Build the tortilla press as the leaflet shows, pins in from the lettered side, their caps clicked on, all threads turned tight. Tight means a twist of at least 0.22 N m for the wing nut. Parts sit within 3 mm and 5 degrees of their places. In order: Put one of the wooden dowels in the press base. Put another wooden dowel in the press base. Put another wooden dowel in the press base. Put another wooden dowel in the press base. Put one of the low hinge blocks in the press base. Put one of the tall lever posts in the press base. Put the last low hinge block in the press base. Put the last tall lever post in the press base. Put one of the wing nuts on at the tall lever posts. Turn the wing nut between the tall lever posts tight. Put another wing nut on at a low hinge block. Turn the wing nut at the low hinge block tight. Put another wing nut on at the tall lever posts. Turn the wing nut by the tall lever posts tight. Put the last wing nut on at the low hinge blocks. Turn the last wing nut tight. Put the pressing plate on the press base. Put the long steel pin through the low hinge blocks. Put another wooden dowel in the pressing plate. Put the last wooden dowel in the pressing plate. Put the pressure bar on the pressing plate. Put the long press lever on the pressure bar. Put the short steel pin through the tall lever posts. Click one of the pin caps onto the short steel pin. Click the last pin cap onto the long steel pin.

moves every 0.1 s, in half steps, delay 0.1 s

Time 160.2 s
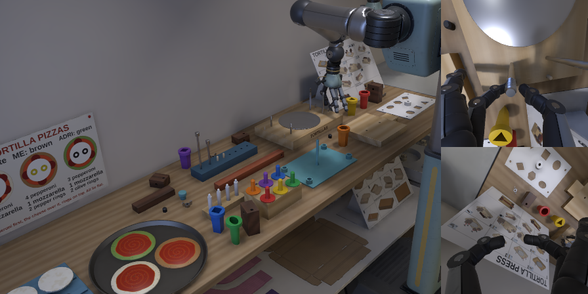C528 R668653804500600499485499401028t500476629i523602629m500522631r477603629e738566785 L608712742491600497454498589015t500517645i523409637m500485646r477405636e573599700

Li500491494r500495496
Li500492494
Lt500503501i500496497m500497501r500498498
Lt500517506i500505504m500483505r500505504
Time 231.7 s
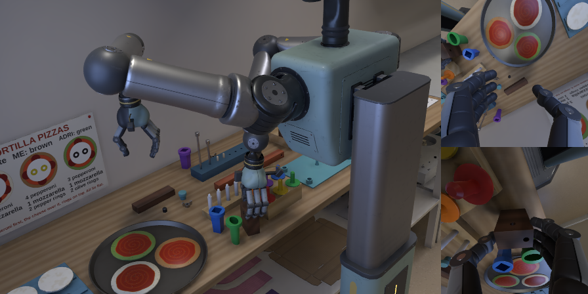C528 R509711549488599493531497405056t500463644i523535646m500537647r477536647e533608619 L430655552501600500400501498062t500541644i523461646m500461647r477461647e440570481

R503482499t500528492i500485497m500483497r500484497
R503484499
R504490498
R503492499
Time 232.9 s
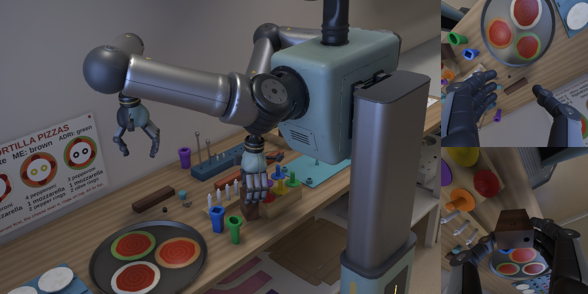C528 R509692550486599493528497404056t500463644i523534646m500537647r477536647e534595621 L430655552501600500400501498062t500541644i523461646m500461647r477461647e439569481

R526410544500516500500e541410535
R536420561500518500500e557424551
R543438572501518498500e568444560
R545454584500516500500e583438559
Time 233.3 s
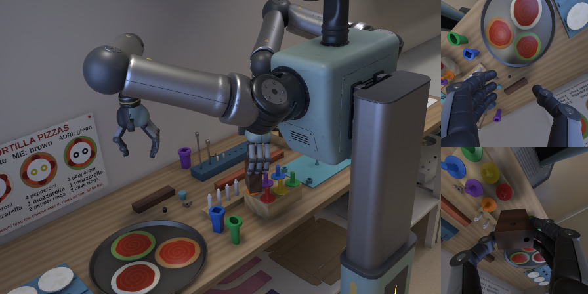C528 R516675563486599495516497401056t500463644i523534646m500537647r477536647e546578632 L431655552501600500400501498062t500541644i523461646m500461647r477461647e440570481

R547462587500516500500e592444560
R550468587500516500500e598470562
R550474590501518498500e603488562
R549478591501518498500e609494557
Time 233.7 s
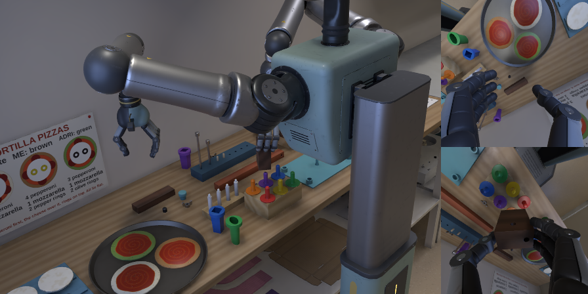C528 R526668582485599497504497400056t500463644i523534646m500537647r477536647e568570645 L431655552501600500400501498062t500541644i523461646m500461647r477461647e440570481

R549482591500516500500e615500548
R552484591500516500500
R552486591500518500500
R551486592501518498500
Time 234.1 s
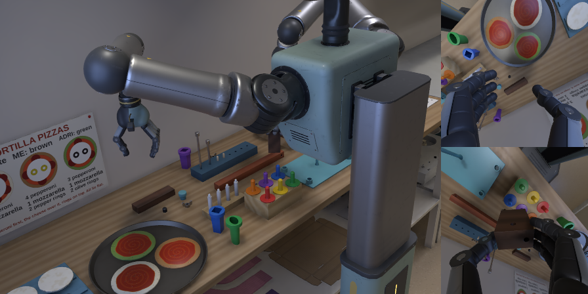C528 R536665603485599498491497400056t500463644i523534646m500537647r477536647e595571655 L431655552501600500400501498062t500541644i523461646m500461647r477461647e440570480

R551488592501516498500e616516514
R549490591500516500500e613500497
R549492591500516500500e608502491
R549490591500518500500e599518490
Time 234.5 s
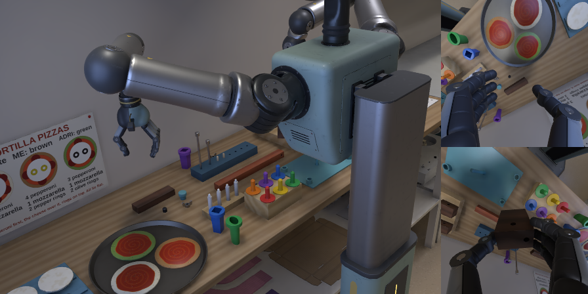C528 R546663623485599500479497402056t500463644i523534646m500537647r477536647e620573655 L431655552501600500400501498062t500541644i523461646m500461647r477461647e440570480

R550492590501518498500
R549492591503516499500e576520484
R549494591503516499500e568514481
R549494591500518500500e558518482
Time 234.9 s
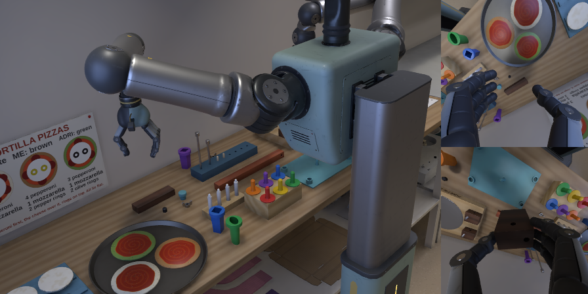C528 R558662646486599503465497406056t500463644i523534646m500537647r477536647e639579652 L431655552501600500400501498062t500541644i523461646m500461647r477461647e440570481

R548494590500518500500
R548494590503516499500
R549494591503516499500
R548494593501518498500
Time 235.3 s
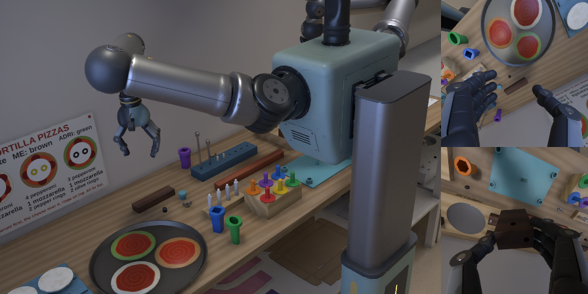C528 R567661665486599504455497411056t500463644i523534646m500537647r477536647e649584648 L431655552501600500400501498062t500541644i523461646m500461647r477461647e440570481

R548496590501518498500
R547496592503516499500e507506497
R546496589502516501500e501498498
R547496592502518501500e493496503
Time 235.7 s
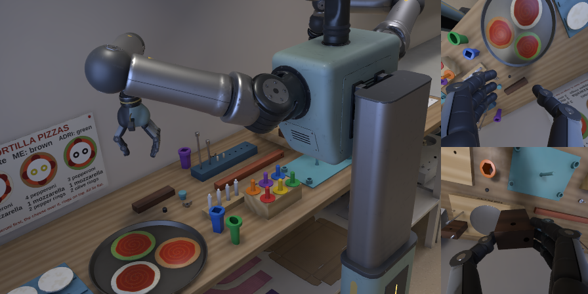C528 R578661685487599506444497417056t500463644i523534646m500537647r477536647e652586647 L431655552501600500400501498062t500541644i523461646m500461647r477461647e440570481

R548498590503518499500e486494507
R548498590501516498500
R545498591501516498500
R545500591503518499500
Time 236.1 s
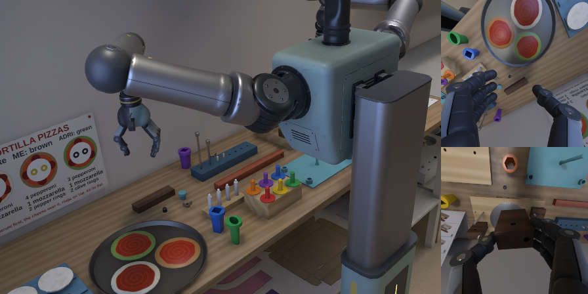C528 R589662709488599507432498426056t500463644i523534646m500537647r477536647e648585649 L431655552501600500400501498062t500541644i523461646m500461647r477461647e439570480

R548502590503518499500
R548502590502514501500
R546504589503512499500
R542510584501508498500
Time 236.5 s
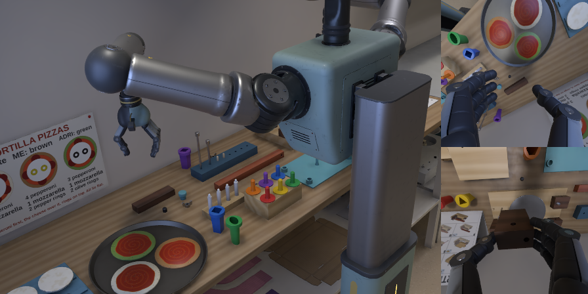C528 R600664729489599509425498434056t500463644i523534646m500537647r477536647e638584653 L431655552501600500400501498062t500541644i523461646m500461647r477461647e439570480

R538518576
R526522554
R514524529
R508518510
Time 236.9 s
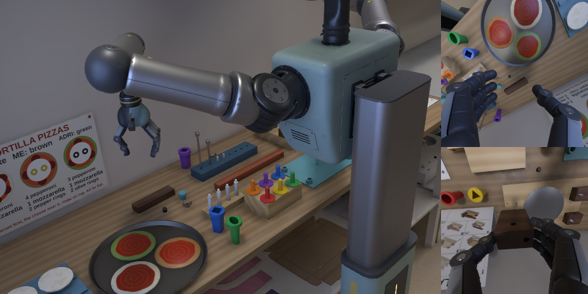C528 R605670739490599508425498434056t500463644i523534646m500537647r477536647e622588659 L431655553501600500400501498062t500541644i523461646m500461647r477461647e440570480

R506510499
R502502494
hold
R498498496502500501500
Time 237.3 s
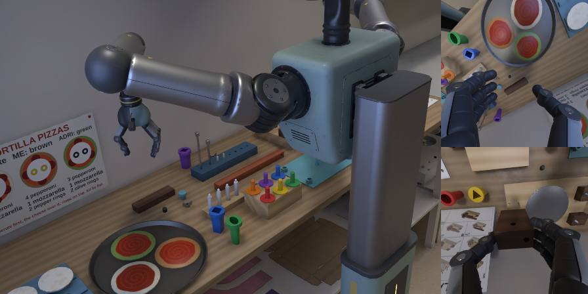C528 R605671739490599509425498434056t500463644i523534646m500537647r477536647e622589659 L431655552501600500400501498062t500541644i523461646m500461647r477461647e440570480

hold
hold
hold
hold
R502496494
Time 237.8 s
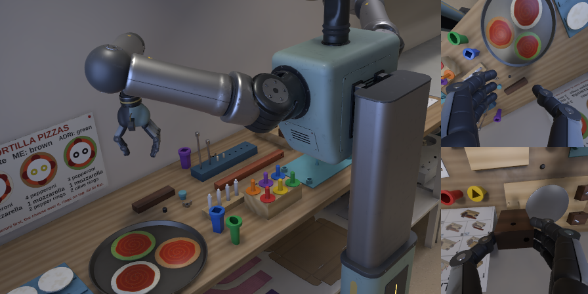C528 R605671740489599509425498434056t500463644i523534646m500537647r477536647e623589659 L431655552501600500400501498062t500541644i523461646m500461647r477461647e440570480

R502498494
R499506494498498499500
R499512494
R499510494498498499500
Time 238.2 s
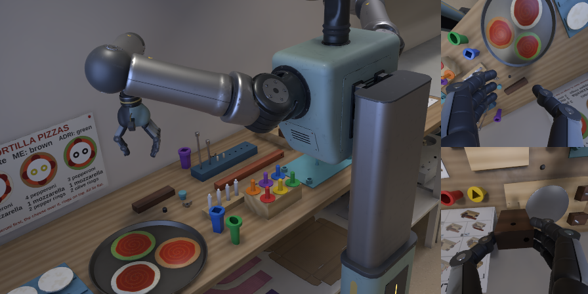C528 R605672739490599508426498433056t500463644i523534646m500537647r477536647e622590659 L431655552501600500400501498062t500541644i523461646m500461647r477461647e440570480

R499504494
R499500494500498500500
hold
hold
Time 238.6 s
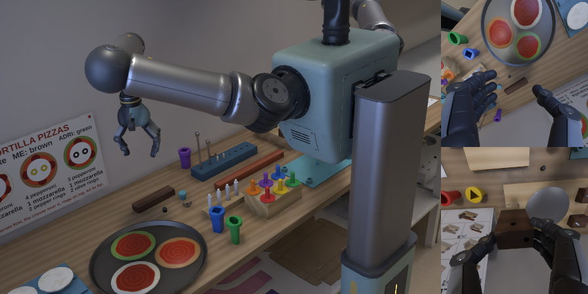C528 R605674739490599508426498432056t500463644i523534646m500537647r477536647e621591659 L431655552501600500400501498062t500541644i523461646m500461647r477461647e440570480

hold
hold
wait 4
R500496493
R498496489
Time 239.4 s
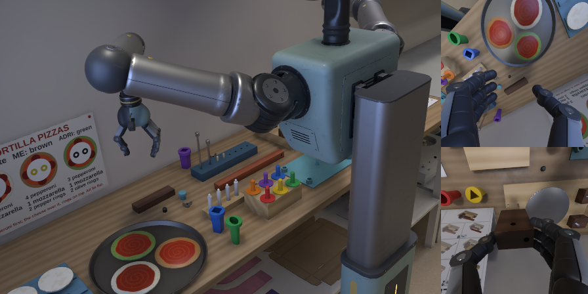C528 R605674739490599508426498432056t500463644i523534646m500537647r477536647e621591659 L431655552501600500400501498062t500541644i523461646m500461647r477461647e440570480

hold
hold
hold
R499498497
R498500499
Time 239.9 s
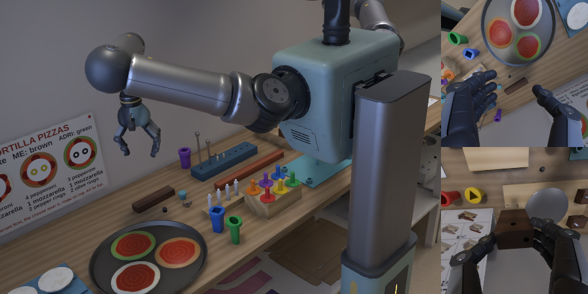C528 R604674739490599508426498432056t500463644i523534646m500537647r477536647e622590659 L431655552501600500400501498062t500541644i523461646m500461647r477461647e440570480

R498502499
R498502496
R499502494
R501502496
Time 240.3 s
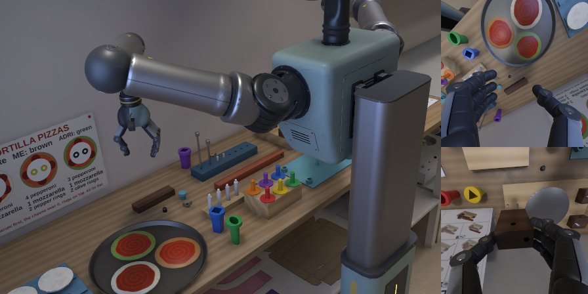C528 R604675739490599508426498432056t500463644i523534646m500537647r477536647e621591659 L431655552501600500400501498062t500541644i523461646m500461647r477461647e440570480

R501504496
R501504496
hold
hold
